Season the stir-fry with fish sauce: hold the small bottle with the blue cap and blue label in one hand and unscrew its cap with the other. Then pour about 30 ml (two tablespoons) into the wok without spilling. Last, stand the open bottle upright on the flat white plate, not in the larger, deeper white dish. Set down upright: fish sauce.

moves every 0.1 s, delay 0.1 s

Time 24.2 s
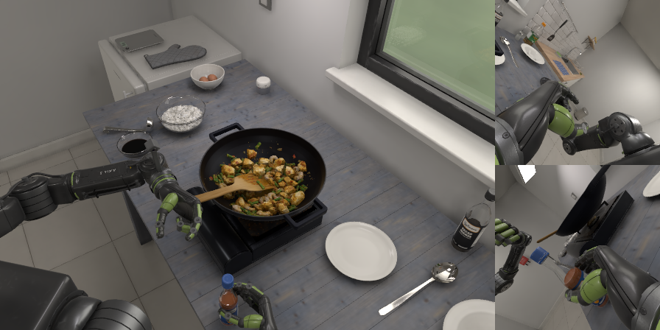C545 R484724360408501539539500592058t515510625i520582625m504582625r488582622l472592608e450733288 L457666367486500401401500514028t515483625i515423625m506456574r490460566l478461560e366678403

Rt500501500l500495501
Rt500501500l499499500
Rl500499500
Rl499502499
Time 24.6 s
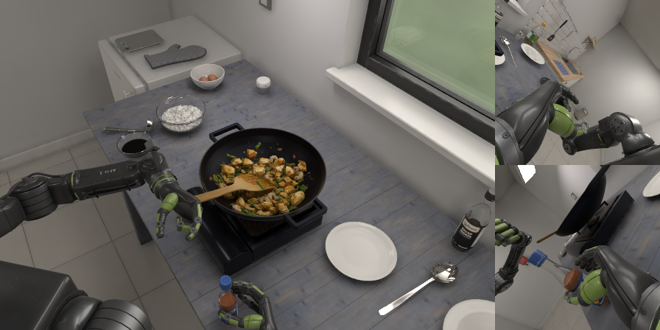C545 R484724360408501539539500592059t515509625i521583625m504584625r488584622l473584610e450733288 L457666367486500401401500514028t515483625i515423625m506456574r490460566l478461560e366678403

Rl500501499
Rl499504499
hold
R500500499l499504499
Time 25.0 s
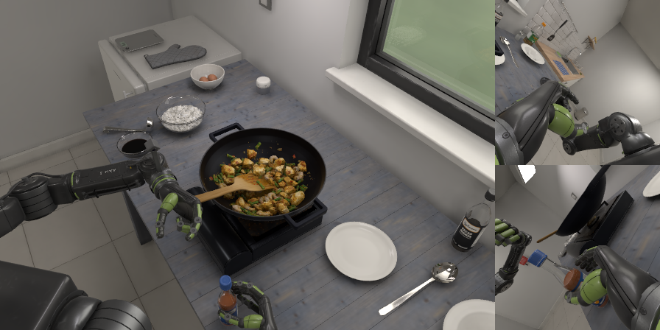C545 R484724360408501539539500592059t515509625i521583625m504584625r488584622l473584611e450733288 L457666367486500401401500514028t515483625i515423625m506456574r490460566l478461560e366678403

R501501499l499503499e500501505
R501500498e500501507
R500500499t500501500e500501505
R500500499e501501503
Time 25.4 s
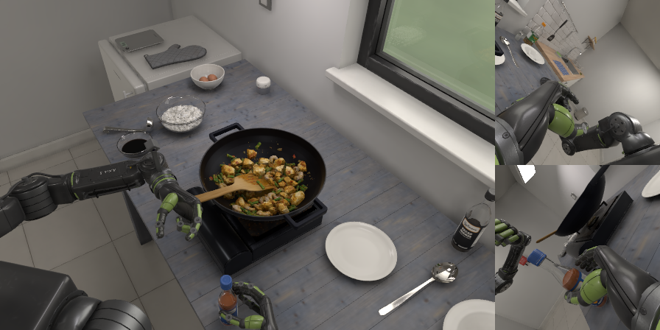C545 R485725359408501539539500592059t515509625i521583625m504584625r488584622l473583611e450733290 L457666367486500401401500514028t515483625i515423625m506456574r490460566l478461560e366678403

Re501500501
hold
Rt500502500
hold
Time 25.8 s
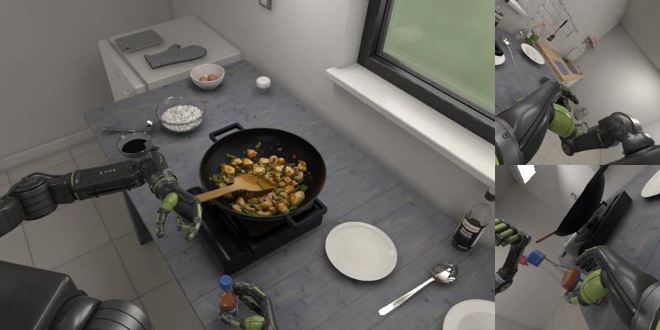C545 R485725359408500539539500592059t515509625i521583625m504584625r488584622l473583611e450733291 L457666367486500401401500514028t515483625i515423625m506456574r490460566l478461560e366678403

hold
R500498500
hold
hold
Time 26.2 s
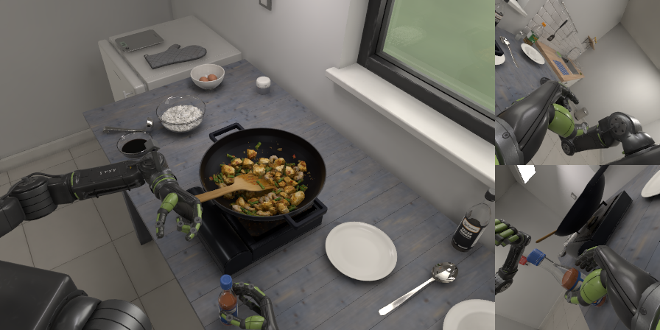C545 R485725359408501539539500592058t515510625i521583625m504584625r488584622l473583611e451733291 L457666367486500401401500514028t515483625i515423625m506456574r490460566l478461560e366678403

hold
R499499498
R499498496i500495500m500495500r500495500l500502498
R499498495t499500500l500502498
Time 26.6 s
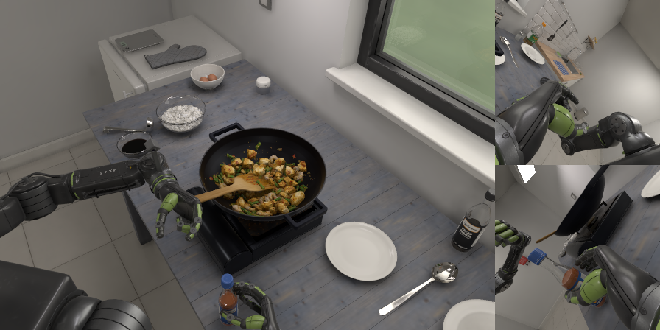C545 R485725359408501539539500592058t515510625i521583625m504584625r488584622l473583611e450733290 L457666367486500401401500514028t515483625i515423625m506456574r490460566l478461560e366678403

R499498496t500499500i500495500m500495500r500495500l499503498
Rt500499500i500495500m500495500r500495500l499504498
Ri500495500m500495500r500495500l499504498
Ri500495500m500495500r499495500
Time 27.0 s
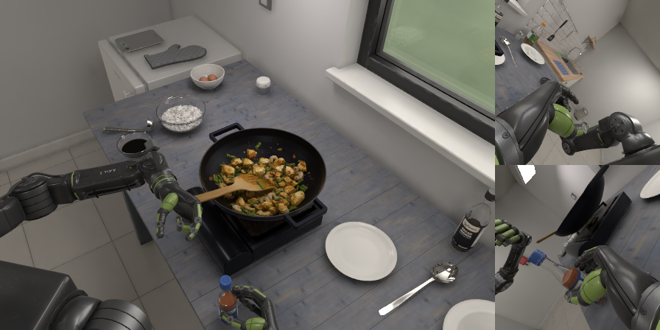C545 R486725358408501539539500592051t515510625i521576625m504576625r488577622l473582611e450733290 L457666367486500401401500514028t515483625i515423625m506456574r490460566l478461560e366678403

Ri500495500m500495500r499495500l499508498
Ri500495500m500495500r500495500
Ri500495500m500495500r500495500
Ri500495500m500495500r500495500
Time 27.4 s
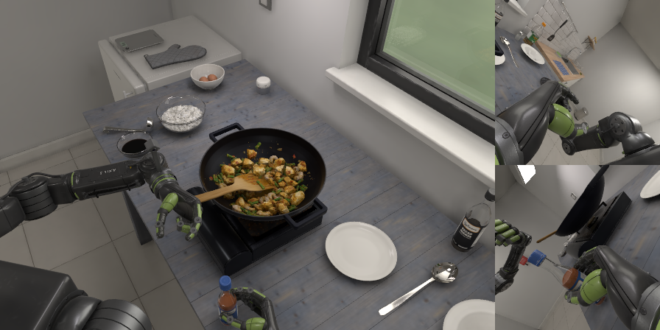C545 R486725358408501539539500592045t515510625i521569625m504570625r487569622l472590609e450733290 L457666367486500401401500514028t515483625i515423625m506456574r490460566l478461560e366678403

Ri500495500m500495500r500495500
Ri500495500m499500500r500494500
Rt500501500i500494500m500501500r500500499
Rt501513499i500496499m500497499r500498499
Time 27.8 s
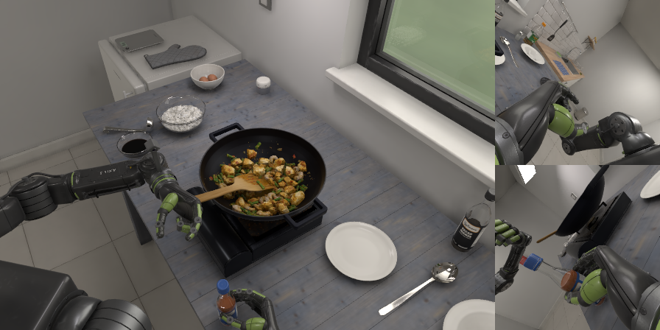C545 R486725358408501539539500592043t515508625i521565626m504567625r487566622l472590609e450733290 L457666367486500401401500514028t515483625i515423625m506456574r490460566l478461560e366678403

Rt502534494i499487495m501491497r500496499l500499500
Rt505550484i499478490m501487495r501494498l500498501
Rt505551481i499473488m500486494r501492498l500497501
Rt503539489i500479492m500489496r501494498
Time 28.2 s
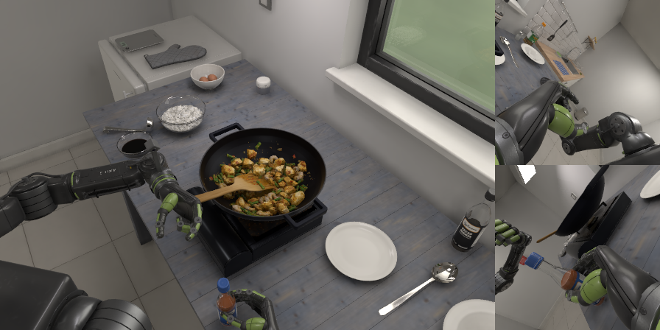C545 R486725358408501539539500592037t516514624i521565626m504566625r488566622l472588609e450733290 L458666367486500401401500514028t515483625i515423625m506456574r490460566l478461560e366678403

Rt500513499i499493498m500496499r500498500l501500500
Rt499498500i499501500m501501500r499501500l500503499
Rt499496500i499503500m500503500r499504500l500505498
R499498499t500495500i499505500m500505500r500506500
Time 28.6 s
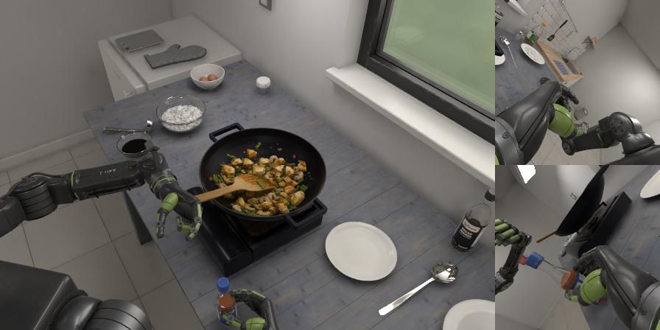C545 R485725358408501539539500592041t515511625i521566626m504567625r487567622l472589609e450733290 L457666367486500401401500514028t515483625i515423625m506456574r490460566l478461560e366678403

Rt500488499i499522499m500519500r500514500l501506497
Rt500493500i500520499m500516500l500506498
Rt499500500i501512500r500509500l500503499
Rt500506500i501501500r500507500l499501500
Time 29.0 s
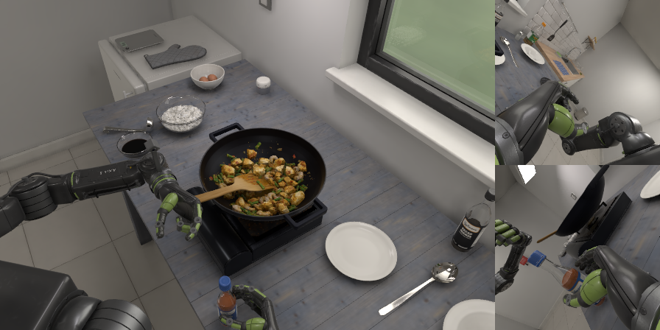C545 R486725358408501539539500592069t515503624i521587625m504585625r487581622l473593608e450733290 L457666367486500401401500514028t515483625i515423625m506456574r490460566l478461560e366678403

Rl500497501
Rl500495501
Rl500496501
hold
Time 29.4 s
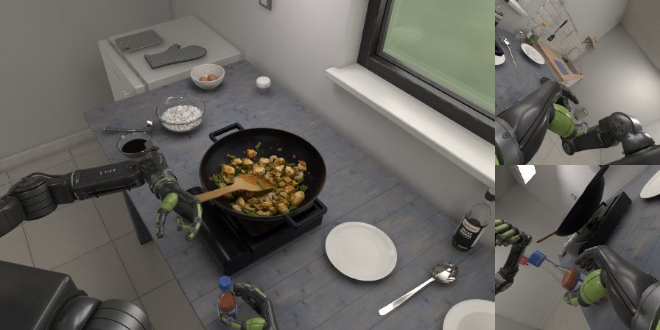C545 R486725358408501539539500592063t515508624i521586625m504585625r487586622l473589609e450733290 L457666367486500401401500514028t515483625i515423625m506456574r490460566l478461560e366678403

hold
hold
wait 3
R496499498
R494500497t500505500i500495500m500495500r500495500l500495500
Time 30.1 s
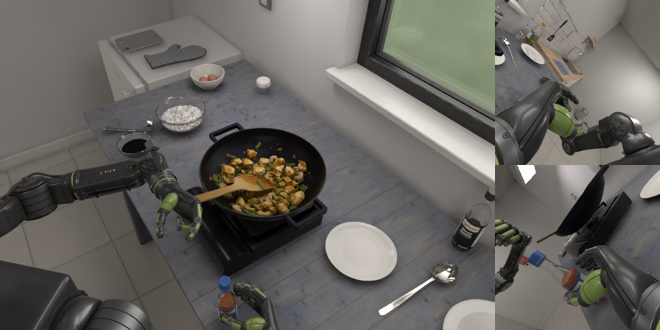C545 R485725358408501539539500592063t515508624i521586625m504585625r487586622l472588609e450733290 L457666367486500401401500514028t515483625i515423625m506456574r490460566l478461560e366678403

R495500497
Rt500505500i500495500m500495500r500495500l500496500
Rt500505500i500495500m500495500r500495500l500496500
Ri500495500m500495500r500495500l500495500
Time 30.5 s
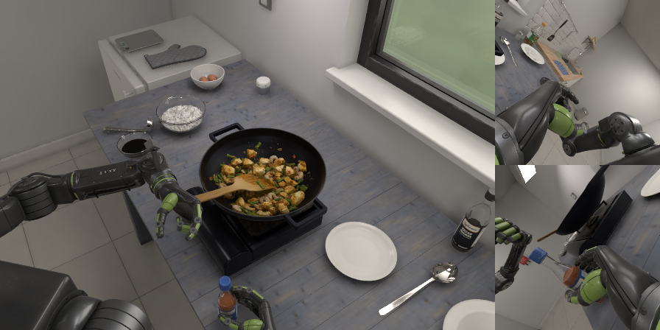C545 R484725357408501539539500592053t515513624i521580625m504580625r487580622l472583609e449733289 L457666367486500401401500514028t515483625i515423625m506456574r490460566l478461560e366678403

Rt500504500i500495500m500495500r500495500
Rt500504500i500495500m500495500r500494500l500496500
Rt500504500i500495500m500495500r500494500l500495500
Rt500501500i500499500m500499500r500495500l500494500
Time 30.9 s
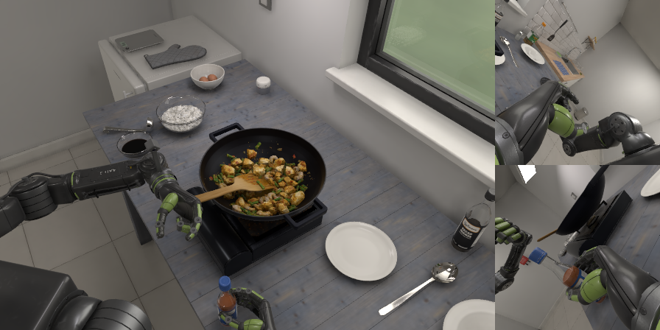C545 R484725357408501539539500592044t515516624i521574625m504574626r487574622l472577609e449733289 L457666367486500401401500514028t515483625i515423625m506456574r490460566l478461560e366678403

Rt501520496i499491498m500496498r501497499
Rt503539488i499482495m500491497r501494498
Rt505550478i499475492m500486495r501492498
Rt505548479r500492498
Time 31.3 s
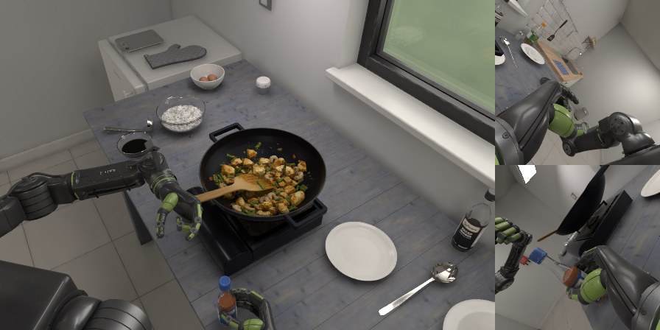C545 R484725357408501539539500592039t516519624i521573625m504574625r487573622l472572609e449733289 L457666367486500401401500514028t515483625i515423625m506456574r490460566l478461560e366678403

Rt505549478i500471491m501483495l500497500
hold
Rr501492498
hold
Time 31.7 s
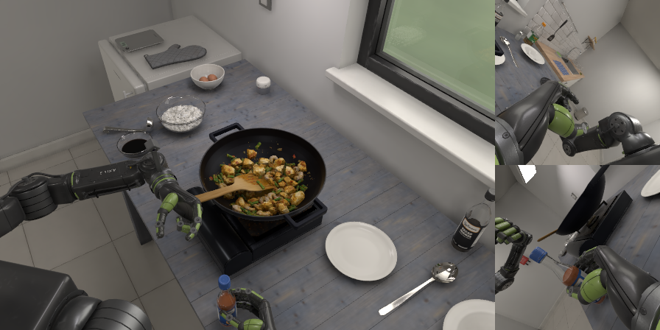C545 R484725357408501539539500592038t516520624i522573625m505573625r487572622l472569609e449733289 L457666367486500401401500514028t515483625i515423625m506456574r490460566l478461560e366678403

hold
hold
hold
hold
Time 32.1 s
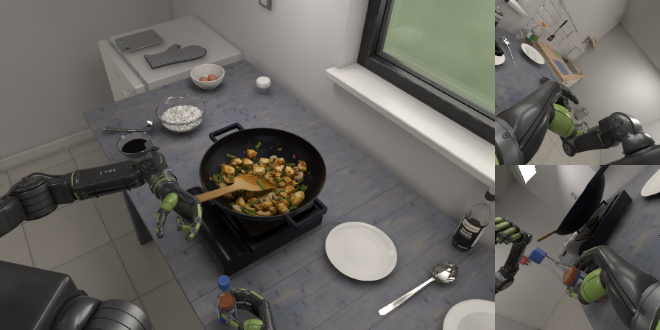C545 R484725357408501539539500592038t516520624i522572625m505573625r487572622l472569609e449733289 L457666367486500401401500514028t515483625i515423625m506456574r490460566l478461560e366678403

hold
hold
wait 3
R499492499t504546480i498474491m500485495r500493498e503499495
R498486499t504544482i498476492m500486495e507496488
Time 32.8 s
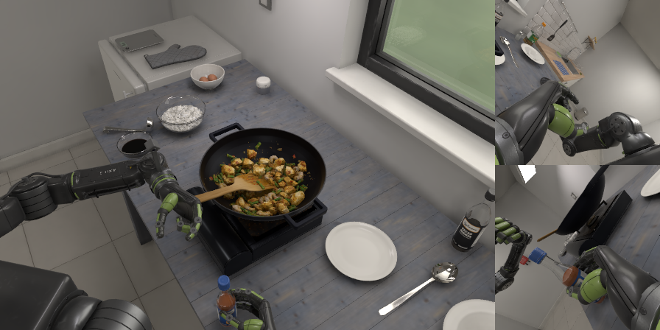C545 R484725357408500539539500592038t516520624i522572625m505573625r487572622l472569609e449733288 L457666367486500401401500514028t515483625i515423625m506456574r490460566l478461560e366678403

R495481500500495500500t503542484i498477493m500487496r501494499e513495489
R492479501500489500500t503540485e521494491
R489481502501484500500t503539485i500478493e529492493
R486485502501481500500t503539486i500478494m500488496e530493499
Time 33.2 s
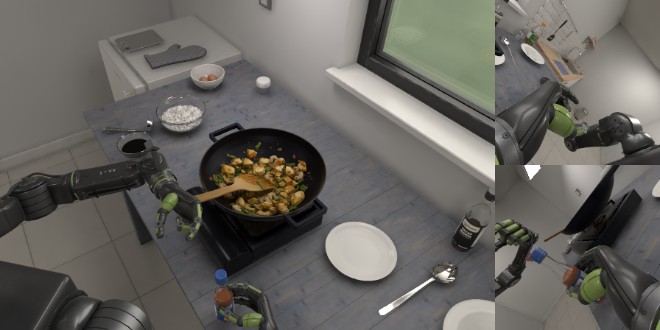C545 R482717357404501528528500596039t516519624i520573625m504573625r488572622l472569609e458730284 L457666367486500401401500514028t515483625i515423625m506456574r490460566l478461560e366678403

R485486502500479500500t502538486i500479494e528495508
R484486503500478500500
R484486503500478500500
R484486503500479500500
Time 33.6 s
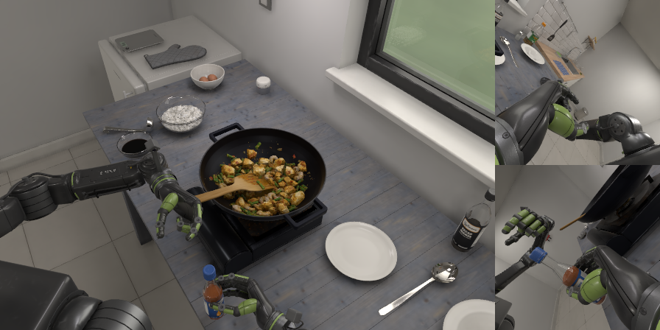C545 R476712357400500497497500600039t516520624i521573625m504573625r488572622l472569609e469728289 L458666367486500401401500514028t515483625i515423625m506456574r490460566l478461560e366678403

R483486502500479500500t502537487e527491510
R483486502500479500500e528489510
R483487502500479500500e523492516
R483487502500479500500e522491518
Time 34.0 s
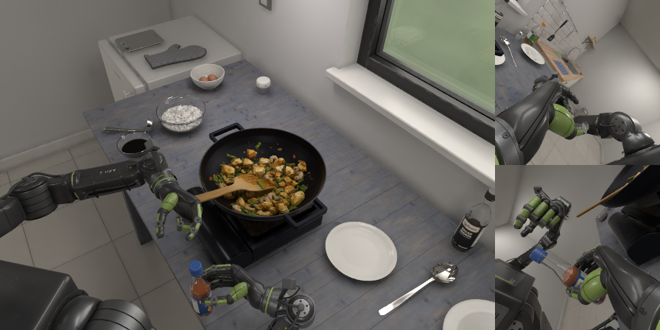C545 R469706358406500465465500594039t516519624i521573625m504573625r488572622l472569609e479725295 L458666367486500401401500514028t515483625i515423625m506456574r490460566l478461560e366678403

R482486503500479500500r500495499e524488518
R482486502500479500500e519491522
R482486502501479500500e515493526
R483486502501480500500e516490524
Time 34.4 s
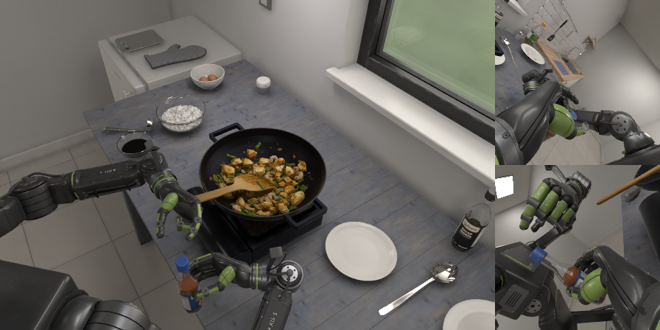C545 R462701358422500437437500578039t516519624i521573625m504573625r487572622l472569609e487721304 L458666367486500401401500514028t515483625i515423625m506456574r490460566l478461560e366678403

R485481501500484500500e515489521
R489476500500488500500
R494477499500494500500
R497483499
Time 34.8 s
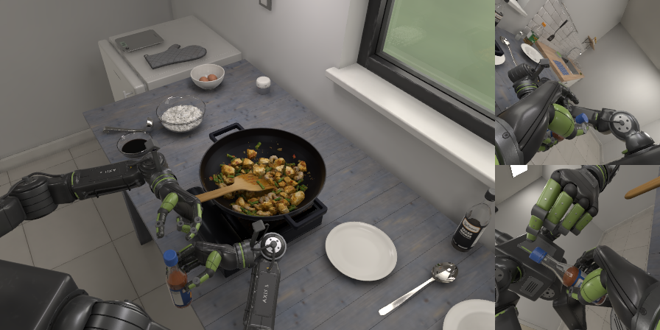C545 R458693358439500421421499561039t516519624i521573625m504573625r487572622l472569609e492718312 L457666367486500401401500514028t515483625i515423625m506456574r490460566l478461560e366678403

R499490499
R499496499
hold
hold
